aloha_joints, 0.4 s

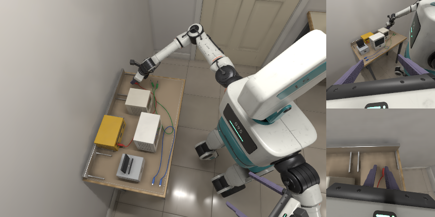R joints 55 93 -77 96 -123 49 65, 435 -653 64, 39 -38 -84, -70 -71 0, 28. L joints 3 58 55 144 -48 93 -4, 248 202 360, 31 -78 -55, -92 -40 4, 128. Torso joints 327. Camera 507 182 1142, -14 -45 -88, -93 38 -4
[0.049, 1.006, 0.962, 2.508, -0.840, 1.620, -0.070, 1.00, 0.962, 1.624, -1.344, 1.680, -2.145, 0.859, 1.143, 0.22, 0.327]

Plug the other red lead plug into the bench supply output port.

[0.049, 1.006, 0.962, 2.509, -0.840, 1.620, -0.070, 1.00, 0.910, 1.641, -1.395, 1.672, -2.212, 0.763, 1.216, 0.22, 0.327]
